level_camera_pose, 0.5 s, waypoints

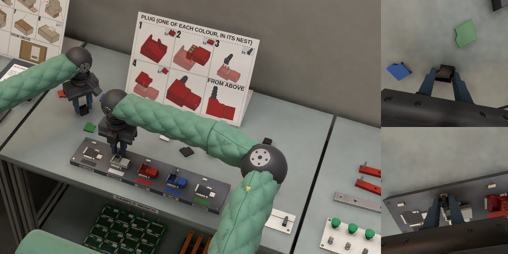R -159 1494 1294, 0 100 -1, 94 0 -35, 20. L -296 1513 1501, 0 100 0, -84 0 -54, 35. Base. Camera 1532, 3 73 69, 100 -5 0
R460874573500600499594500465020 L426878625500600500416500446035 B500500500

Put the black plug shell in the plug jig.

R462866573500600499595500468020 L426878625500600500416500446023
